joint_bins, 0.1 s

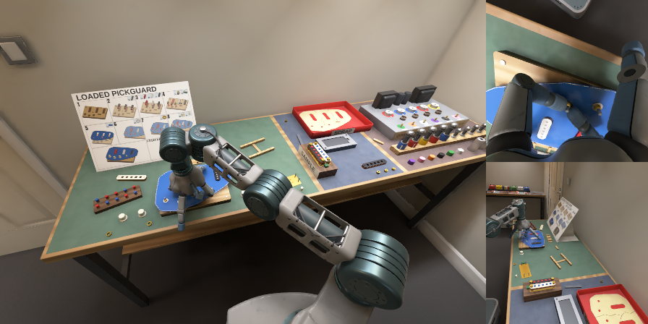R joints 47 -98 71 11 -48 98 22, 478 311 15, 11 -3 -99, 22 97 0, 7, tips 0 -13 127, 118 0 143, 0 13 128, -121 0 141. Torso joints 443. Base. Head -3 44. Camera 22 159 619, 72 -3 -69, -5 -100 0

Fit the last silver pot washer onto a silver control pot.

128 128 128 128 128 128 128 0 128 128 128 131 128 125 128 129 129 127 128 127 128 128 128 128 128 128
